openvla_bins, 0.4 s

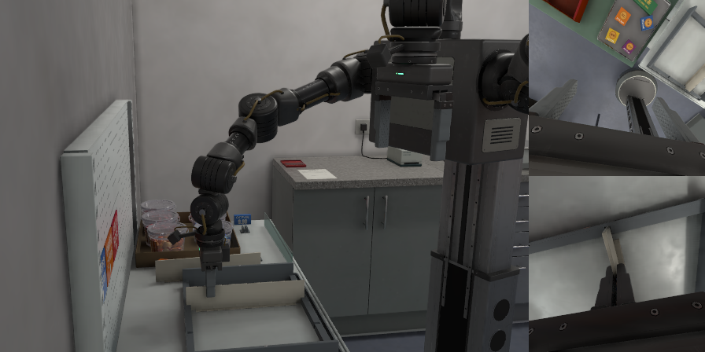R -128 274 1316, -1 97 22, -17 -22 96, 3. L 215 -45 826, -1 97 22, -47 -20 86, 110. Base. Camera 610, 1 -97 -22

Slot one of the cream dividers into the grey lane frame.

128 128 128 128 128 128 46 128 128 128 128 128 128 255 128 128 128
